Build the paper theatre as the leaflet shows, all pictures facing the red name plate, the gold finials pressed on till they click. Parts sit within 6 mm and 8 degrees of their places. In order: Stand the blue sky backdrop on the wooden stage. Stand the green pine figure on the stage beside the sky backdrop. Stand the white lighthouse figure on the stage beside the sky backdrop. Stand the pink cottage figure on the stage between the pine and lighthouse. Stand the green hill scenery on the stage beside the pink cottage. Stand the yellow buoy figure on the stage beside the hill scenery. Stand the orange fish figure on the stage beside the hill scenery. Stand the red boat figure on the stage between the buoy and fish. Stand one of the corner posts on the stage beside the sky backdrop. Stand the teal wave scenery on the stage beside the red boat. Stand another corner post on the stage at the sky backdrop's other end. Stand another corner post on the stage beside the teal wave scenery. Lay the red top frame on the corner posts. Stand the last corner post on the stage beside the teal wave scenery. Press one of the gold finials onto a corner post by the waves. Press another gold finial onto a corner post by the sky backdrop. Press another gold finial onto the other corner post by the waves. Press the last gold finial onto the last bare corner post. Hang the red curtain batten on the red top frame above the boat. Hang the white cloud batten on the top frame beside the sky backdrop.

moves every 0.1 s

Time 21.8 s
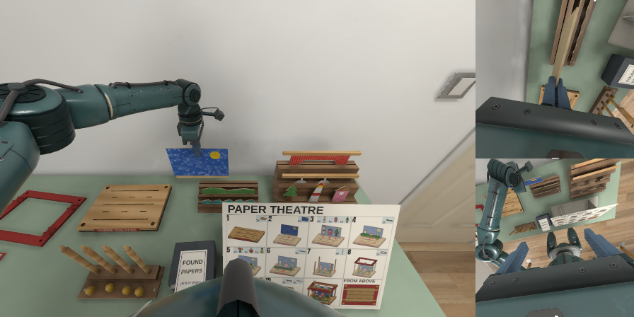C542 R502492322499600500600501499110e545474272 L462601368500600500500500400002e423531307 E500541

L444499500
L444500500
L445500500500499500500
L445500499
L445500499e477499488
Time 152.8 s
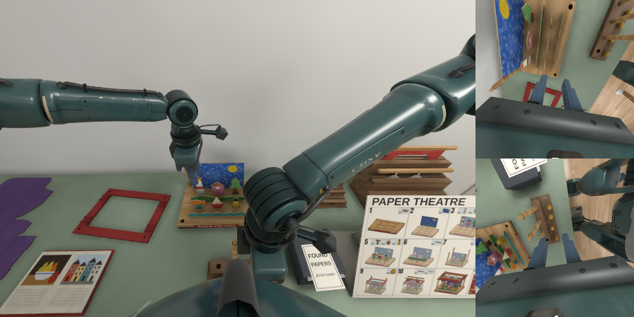C542 R511598281500600501499501400030e576513301 L470597337500600499500499400030e408523300 E500541

L502500496
L500500499500501500500
hold
L500500500
R500501502
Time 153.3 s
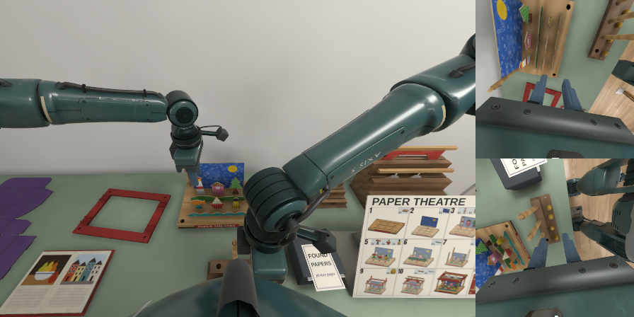C542 R511599281500600501499501400030e576513301 L470597336501600499499499400030e408523300 E500541

R500503512
R500505522
R500507531
R500509533
R500512525
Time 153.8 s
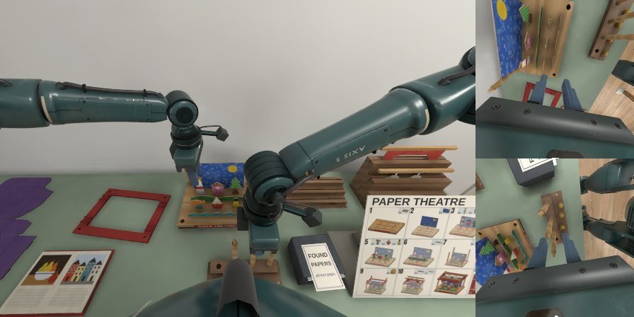C542 R511602294500600500499500400030e579516301 L470597336501600499499499400030e408523300 E500541

R500516514
R499518505
R500518501
R500517500
R500517500
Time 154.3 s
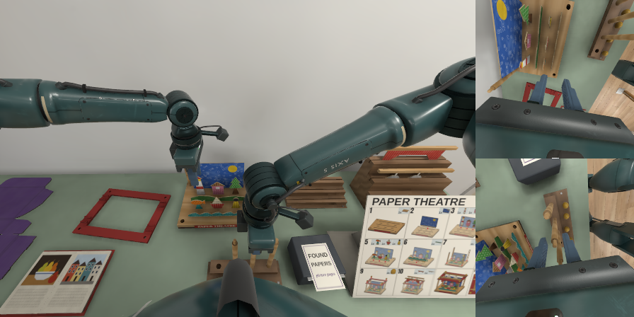C542 R511611297500600501499501400030e578522303 L470597336501600499499499400030e408523300 E500541

R500518500e493507503
R500517500e494507503
R500517500
R500517500
R500517500
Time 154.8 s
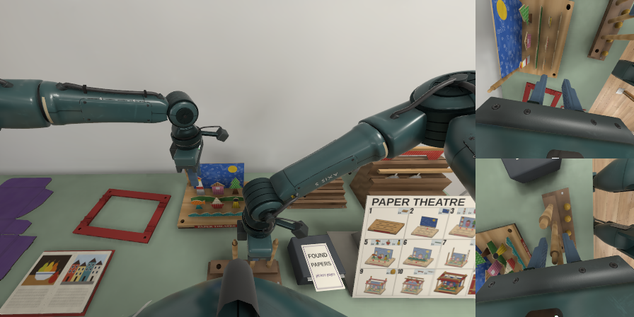C542 R511621297500600501499501400030e576527305 L470597336501600499499499400030e408523300 E500541

R500515500
R500510500
hold
hold
R500499499500500499470
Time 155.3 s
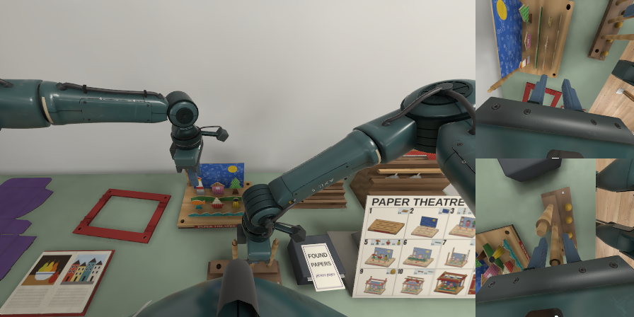C542 R511624297500600501499501400030e575530305 L470597336501600499499499400030e408523300 E500541

hold
R500500500
hold
hold
hold
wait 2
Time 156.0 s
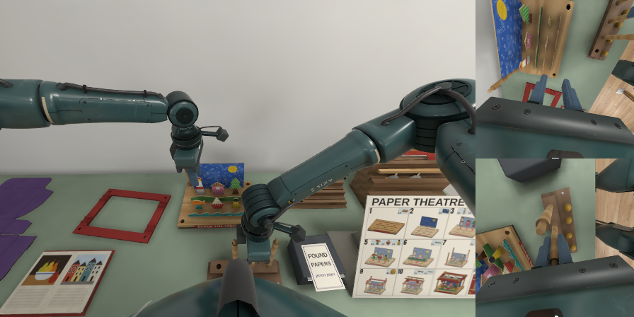C542 R511624297501600501499501400013e574530305 L470597336501600499499499400030e408523300 E500541

R500488500
R501475501
R504464508500500501500
R508460517500499502500
R513464530500500503500
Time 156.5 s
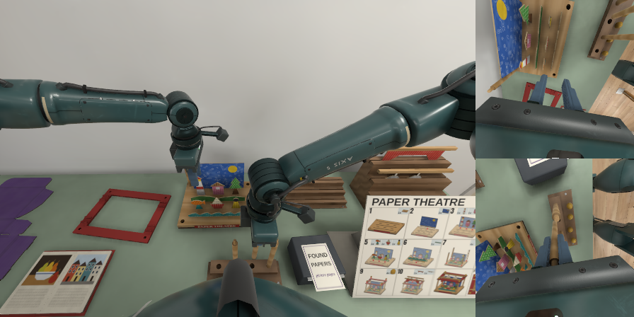C542 R513609301499600501500501400013e581522302 L470597336501600499499499400030e408523300 E500541

R518472540500500504500
R521480546500500505500e529496486
R523485548500500505500e526500487
R523492549500500505500e521506490 Le501497500
R523496550500500506500e515510494
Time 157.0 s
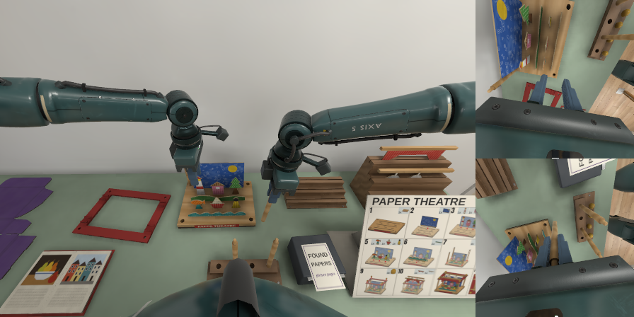C542 R525600325490599500499500400013e595520295 L470597337501600499499499400030e408522300 E500541

R523499550500500506500
R523500551501500505500
R523500551501500505500
R523500550501500505500
R522500546500500505500
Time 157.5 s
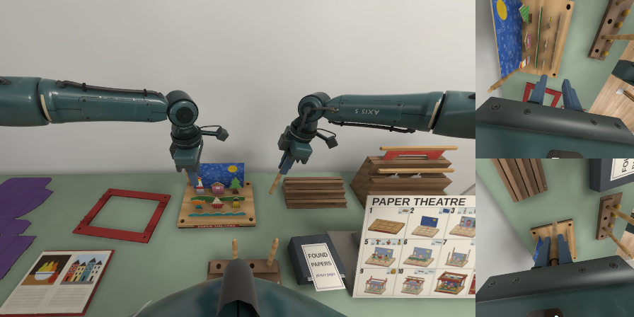C542 R538600351480598500499500400013e598528295 L470597336501600499499499400030e408522300 E500541

R519500542500500504500
R514499533501500504500
R510499523
R506500512
hold
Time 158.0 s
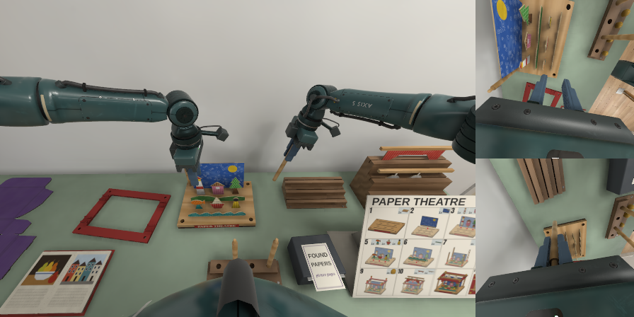C542 R544599363475597501499500400013e594532298 L470597336501600499499499400030e408522300 E500541

hold
hold
hold
B501505501
B502513503
B504522505
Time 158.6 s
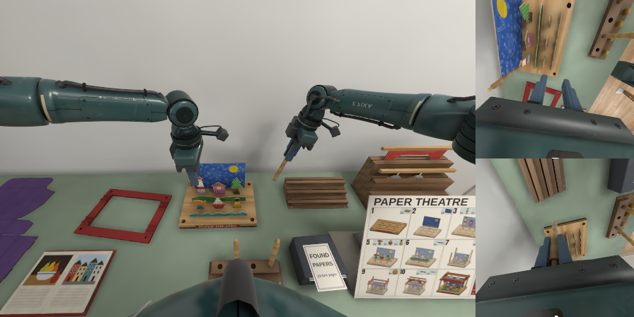C542 R544599363475597501499501400013e593532298 L470597336500600499499499400030e407522300 E500541

B504525507
B504523506
L501500500 B503515504
R502500500500501501500
hold
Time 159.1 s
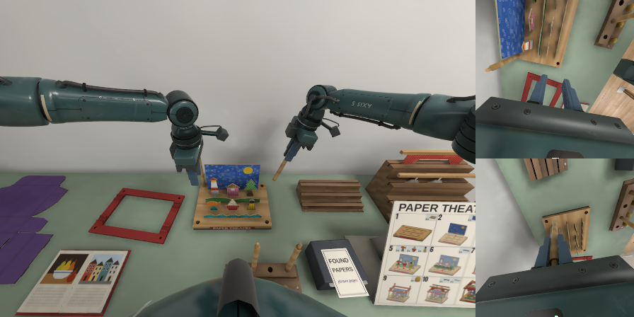C542 R544599363475597501499501400013e594532298 L470597336501600499499499400030e409522300 E500541

hold
hold
hold
hold
hold
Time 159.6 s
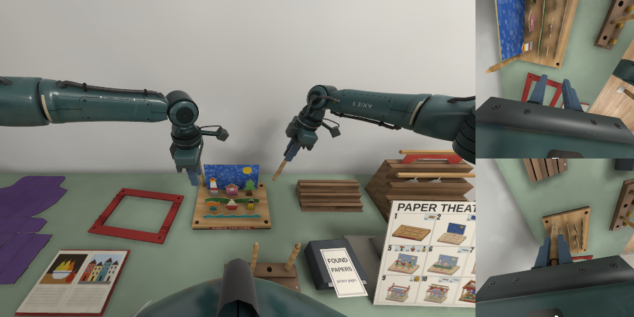C542 R544599363475597501498501400013e594533298 L470597336501600499499499400030e408522300 E500541

R496506506
R491512513
R487518518
R487519520
R489517517
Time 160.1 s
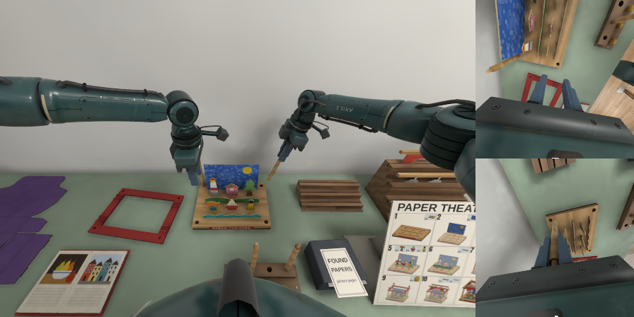C542 R540606370474597500499500400013e584538302 L470597336500600499499499400030e408522300 E500541

R492512513
R495506507
hold
R500500500
R501500500
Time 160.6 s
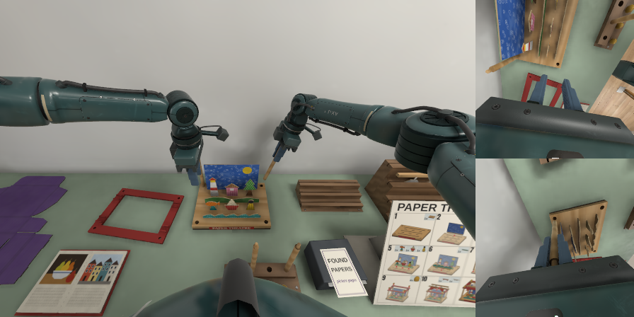C542 R537609373474597501498500400013e579541304 L470597336501600499499499400030e408522300 E500541

hold
hold
R496508500
R492516500
R492519500
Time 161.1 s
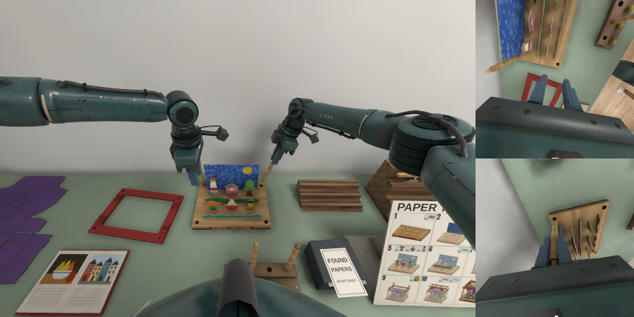C542 R535613373474597501498500400013e577543305 L470597336501600499499499400030e408522300 E500541

R494516501
R497513500
R498510500
R500507500
R500505500
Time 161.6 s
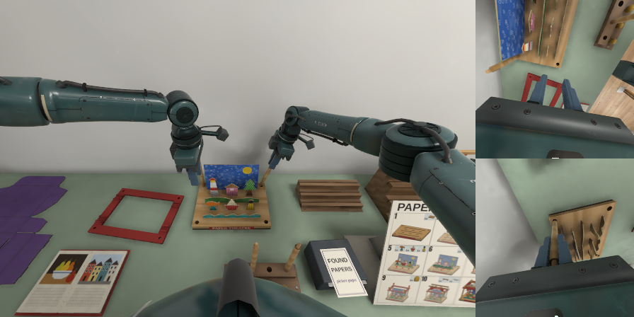C542 R534619373475597501498500400013e575546305 L470597336501600499499499400030e408522300 E500541

R500503500
R500502500
R501501500
R502501500
R502500500500500499500
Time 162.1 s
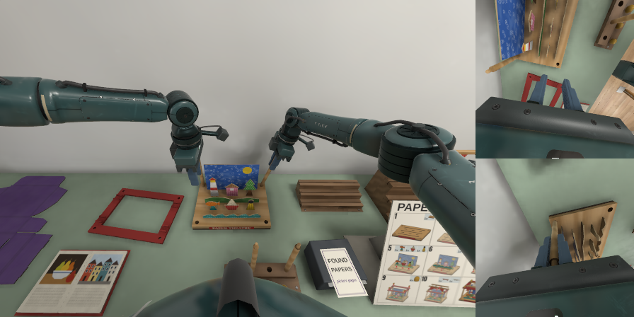C542 R535620373475597501498500400013e574547305 L470597336501600499499499400030e408522300 E500541

R500499500500500497500
R496498500500500493500
R492499500500500490500
R491499501500500488500
R491500501500500488500
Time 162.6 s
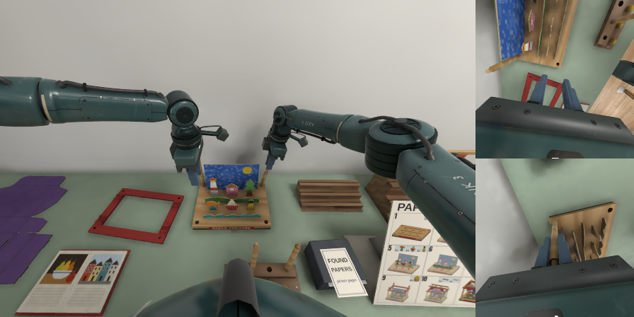C542 R531619373488599500499500400013e568545307 L470597337501600499499499400030e408522300 E500541

R492501500500500490500
R493502500500500491500
R494503500500500493500
R495503500500500495500
hold
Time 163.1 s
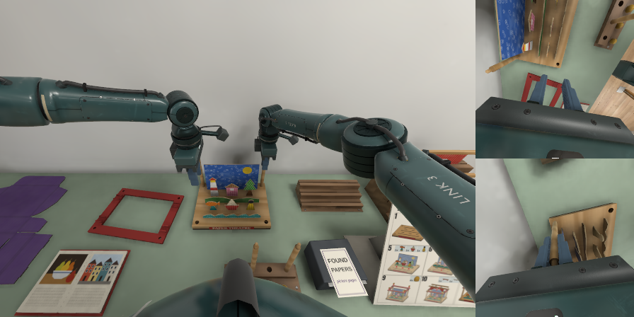C542 R528620373500600500498500400013e558546307 L470597336501600499499499400030e408522300 E500541

hold
hold
R500502500
R500504500
R499506500
R500505500
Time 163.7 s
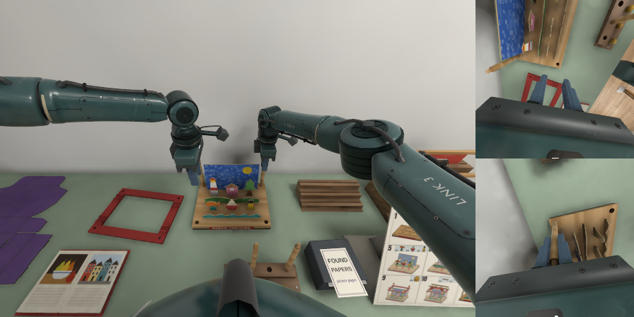C542 R528622373500600500499500400013e557547307 L470597336501600499499499400030e408522300 E500541

R500503500
R500501500500500500517
hold
hold
hold
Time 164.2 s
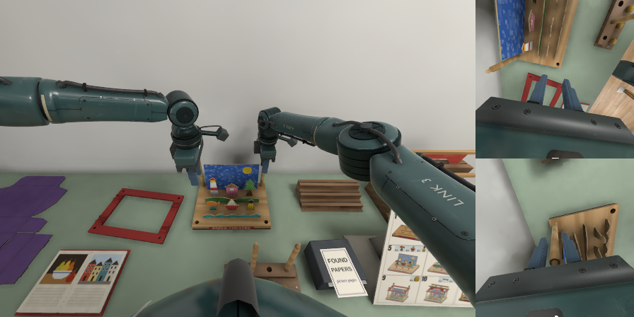C542 R528622373500600500499500400030e556547307 L470597336501600499499499400030e408522300 E500541

R499498500
R499490500
R500478500
R501466500
R500457500
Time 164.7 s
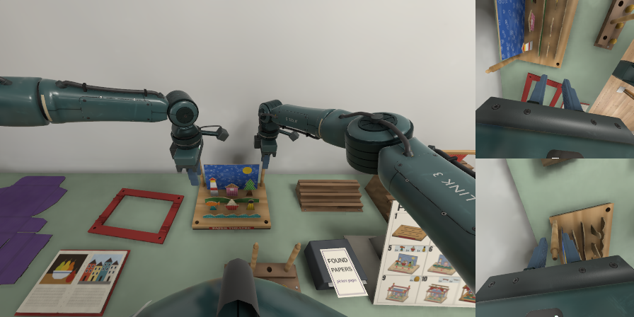C542 R527614373500600500499500400030e559542307 L470597336501600499499499400030e408522300 E500541

R500453497
R502455491
R504469476e531468495
R506485462
R507496453499501500500
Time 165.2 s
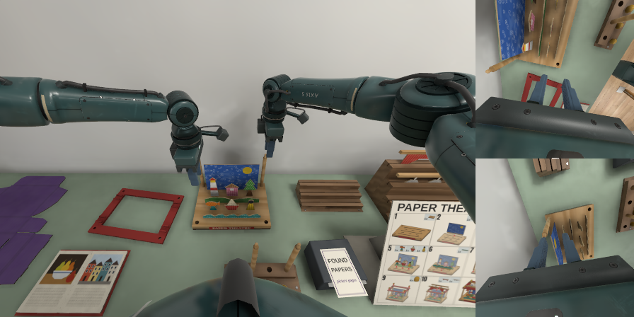C542 R529596365500600500499500400030e573527305 L470597336501600499499499400030e408522300 E500541

R507499451
R506500452
R506501457
R505501466
R504501476
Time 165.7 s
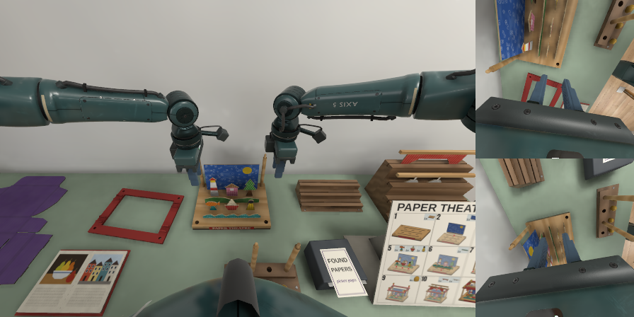C542 R531596342501600501498501400030e589520299 L470597337501600499499499400030e408522300 E500541

R501500487
R500501495
hold
hold
hold
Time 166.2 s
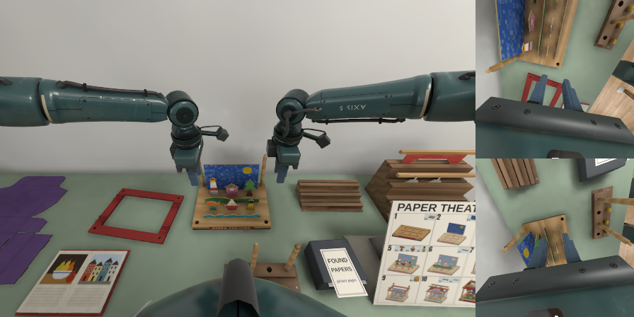C542 R532596339501600500498500400030e591520297 L470597336501600499499499400030e408522300 E500541

B498496500
B494489500
B489480500
B486474500
B484470500
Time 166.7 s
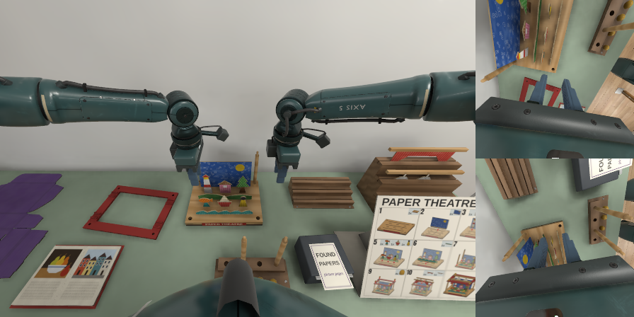C542 R532596339501600500498500400030e589520299 L470597337501600499499499400030e407522301 E500541

B484470500
B485474500
B489480500
B494489500
hold
